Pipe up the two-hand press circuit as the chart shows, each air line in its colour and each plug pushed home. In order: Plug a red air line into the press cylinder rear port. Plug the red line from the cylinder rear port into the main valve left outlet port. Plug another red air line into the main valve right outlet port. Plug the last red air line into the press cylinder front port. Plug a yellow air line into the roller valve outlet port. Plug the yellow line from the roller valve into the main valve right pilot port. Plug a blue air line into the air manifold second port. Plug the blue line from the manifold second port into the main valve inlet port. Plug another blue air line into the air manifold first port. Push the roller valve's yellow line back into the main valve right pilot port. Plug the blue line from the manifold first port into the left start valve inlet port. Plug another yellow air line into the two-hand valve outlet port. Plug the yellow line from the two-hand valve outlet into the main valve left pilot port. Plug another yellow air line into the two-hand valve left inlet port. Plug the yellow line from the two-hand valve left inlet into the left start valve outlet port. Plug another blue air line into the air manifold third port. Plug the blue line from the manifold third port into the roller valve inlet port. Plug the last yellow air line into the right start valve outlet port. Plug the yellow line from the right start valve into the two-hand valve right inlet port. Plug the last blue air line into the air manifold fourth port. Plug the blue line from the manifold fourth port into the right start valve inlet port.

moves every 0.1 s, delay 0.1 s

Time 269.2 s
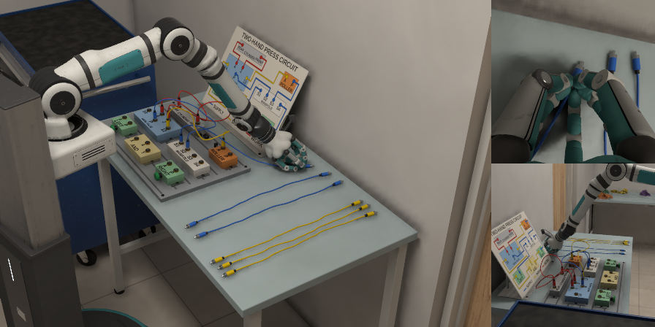C534 R548836749571571502481522404007t500488646i510497645m507509645r495510645l490495645e450710716

R499479499
R500464500
R499469499t500500501i502499502m500501501r497501501l497500501
R499485499t500501500i499500500m498498499r500498499l501502499
Rt500504498i495502498m496495497r503494497l506503497
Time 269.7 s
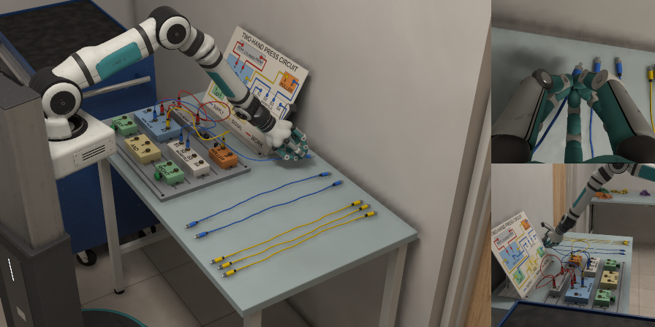C534 R547824749571571503481522404009t500488646i511496646m507510646r493511646l488495646e448700715

Rt500501500i500500501m499499500r499500500l499500500
Rt500504498i495502497m497496497r502495497l504502497
Rt500505498i494502497m496494497r503494497l506503497
Rm495494496
Ri494502497r503494497l506503497
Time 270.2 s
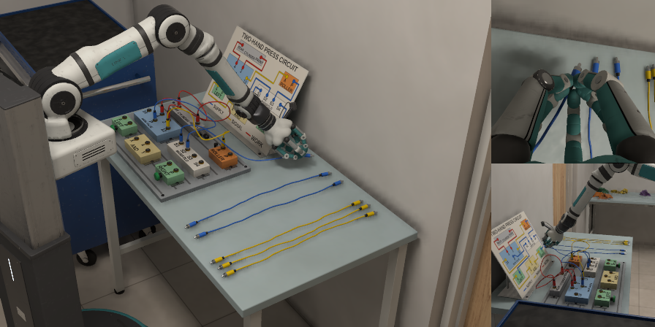C534 R548824749571571502481522404007t500489646i510497645m506509646r494510646l489495645e448700715

R493487501499498499500t500501501i500500501m500500501r498501501l497500501
R484471504497495499500t500505498i494502497m496494497r503494497l506503497
R477456506494491499500t500501500i501500501m500500501r498500501l498500501
R472449508490486499500t500504498i495501498m497496497r502496498l504502498
R469445509487483498500t500501500i499500500m500499500r501497500l503502500
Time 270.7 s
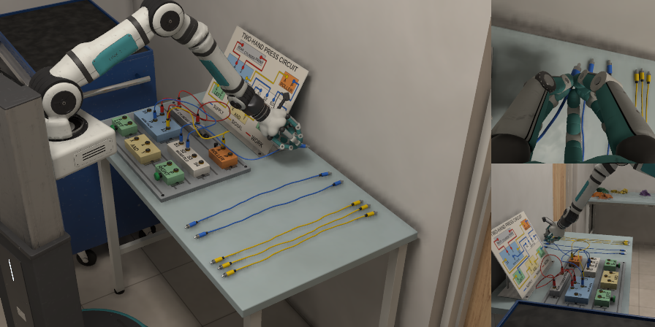C534 R540810751571570505492515401008t500489647i511497647m506509647r493511647l487495647e440684713

R467445509486482496500t500501500i499500500
R463448511484481496500r502496500l504502500
R458453513483479496500t500501499r502495499l505503499
R452459515483477496500
R448464515482476496500r502494498l505503498
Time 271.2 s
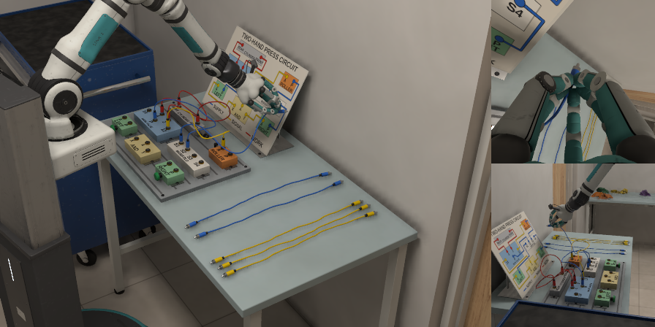C534 R520782758573567513529486405008t500488648i511496647m507510648r493511648l488495648e419661708

R446467516481475495500r502494497
R445469517481474494500l505504497
R445469517481473492500r502494496
R446469516482472491500r502493496l505505496
R446470516482472490500l505505496
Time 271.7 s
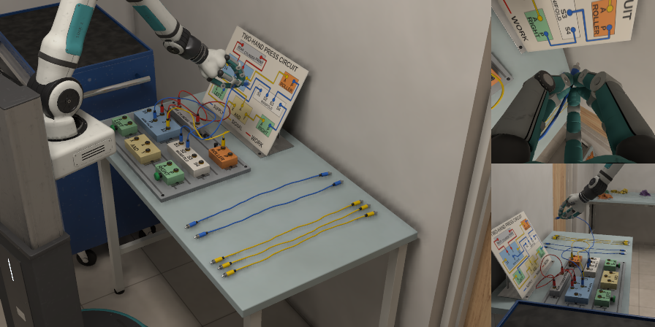C534 R490764768573564525564451441008t500488647i511496647m508510648r494510648l489495648e397648698

R445470517483472489500r501493496l505505496
R445469517484472488500
R445470516484472487500r501492495l506505496
R445478516483471486500l506506496
R444490517483471487500
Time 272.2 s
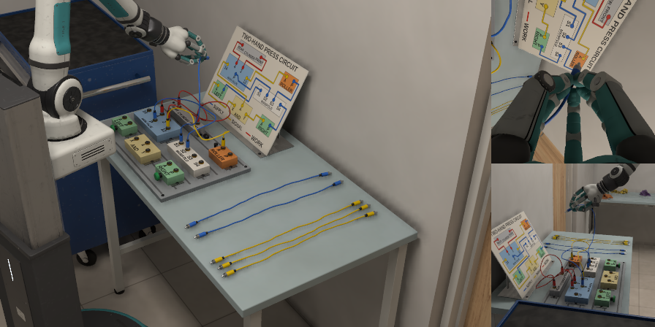C534 R459748778569558543566425497008t500488647i511496647m508510648r494510647l490496647e381642683

R446507517481472488500l506506496
R450523517478473489500r502491496
R454533516477473489500
R456538515477473489500r502490496
R456539514478473489500r502490495
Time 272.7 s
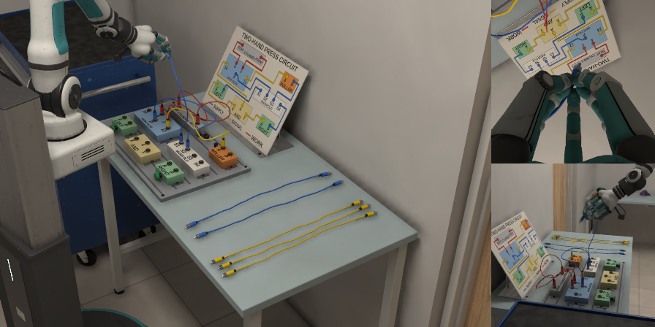C534 R431758788557563552533424556008t500488647i511496647m507510648r494510647l490496647e380643690

R456539514479473489500l506507495
R456541513480474489500r502490495l507507495
R456543513480474489500
R462547512480475489500
R470552509481477490500
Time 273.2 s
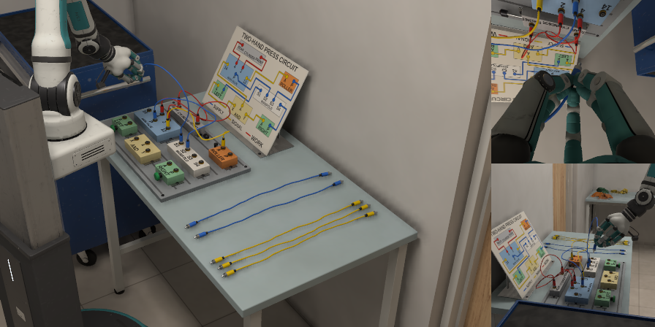C534 R407782796546573550482452586007t500488647i511496647m507510648r494509647l490496647e376651713

R480553506483481491500r502489494l507508495
R488548503485485493500
R494540501489491496500
R497532500494495498500
R498519499497498499500l507509495
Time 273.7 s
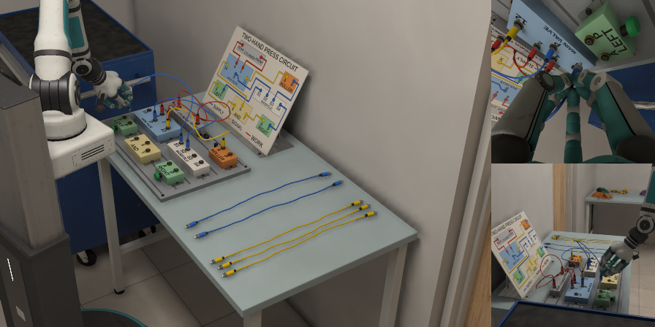C534 R398808799544580541453481586007t500488647i511496647m508510648r494509647l490495647e373666733

R499506499
Rr502488494
R500499498l507510495
hold
hold
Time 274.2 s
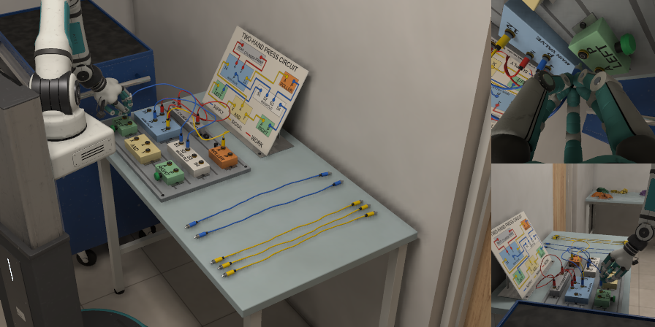C534 R398812799544580540452483586008t500488647i511496647m508510648r494510647l490496647e373667735

R500501496497500500500r502487494
R499503494494500501500
R500504498495500501500
R502505503r503487493l507510494
R502505503
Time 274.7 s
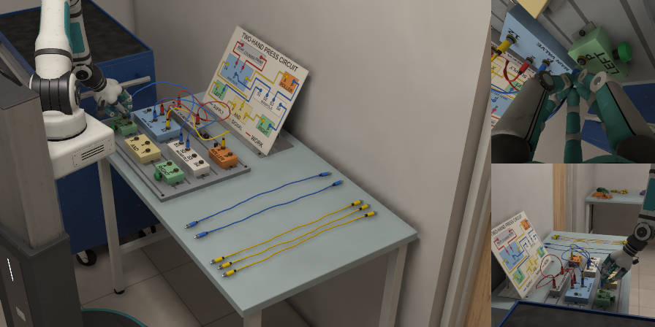C534 R398814798543583535452488587007t500488647i511496647m508510648r494509647l490496647e373668736

R501504499
R500503497l507511494
hold
Rr503487492
Rr503486492
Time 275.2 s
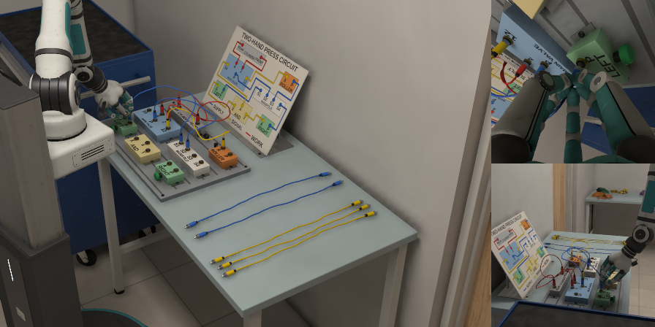C534 R398815799543583535452488587007t500488647i511496647m508510648r494509647l490496647e373669737

hold
R500501498499500502500
R501500498495501506500
R502500499492501509500
R502500499492500510500l508512494
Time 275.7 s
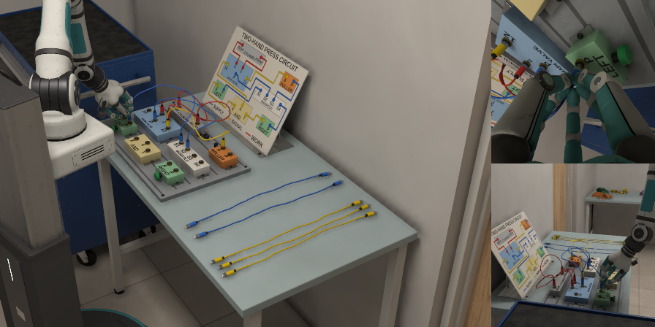C534 R398815799539587531454490588007t500488647i511496647m507510648r494509647l490496647e375668736

R501501499493499509500
R500503499496500506500r504485492
R500506498
R500508497499500501500
R501510497l508512493
